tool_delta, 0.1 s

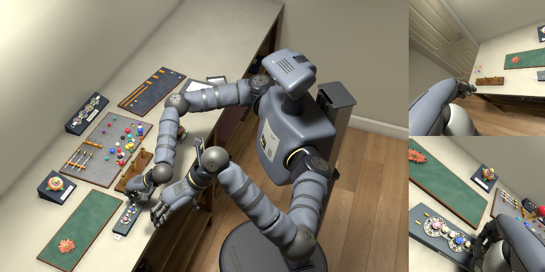R -246 1392 1091, -4 100 0, -93 -4 37, 0, tips 17 40 105, 20 50 106, 6 44 71, -10 40 63, -21 39 56. L -71 1045 783, 0 100 0, 96 0 28, 96, tips 15 12 123, 21 -106 124, 4 -106 125, -13 -107 122, -28 -104 102. Base. Camera 1420, 1 69 72, 100 -1 0

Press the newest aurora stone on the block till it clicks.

R499499512501499500500t502515492i502486492m500500498r500500497l501501498 L500498501500500500500 B500500500
